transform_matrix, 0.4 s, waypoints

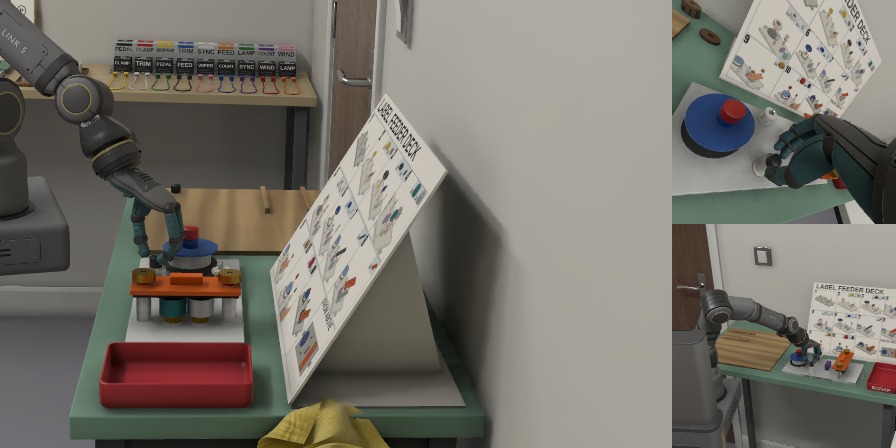R 250 -369 61, 0 0 -100, 65 -76 0, 20, tips 13 21 104, 20 56 105, 6 53 105. Base. Camera -42 -1750 541, 35 89 -29, 93 -35 5
matrix: 0.764 0.645 0.002 0.250 0.645 -0.764 -0.002 -0.369 0.000 0.003 -1.000 0.061; gripper: 0.020; thumb: 0.013 0.021 0.104; index: 0.020 0.056 0.105; middle: 0.006 0.053 0.105
base: 0.000 0.000 0.000

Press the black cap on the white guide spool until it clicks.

matrix: 0.764 0.645 0.002 0.250 0.645 -0.764 -0.002 -0.369 0.000 0.003 -1.000 0.055; gripper: 0.011; thumb: 0.013 0.028 0.104; index: 0.020 0.049 0.105; middle: 0.005 0.052 0.105
base: 0.000 0.000 -0.001
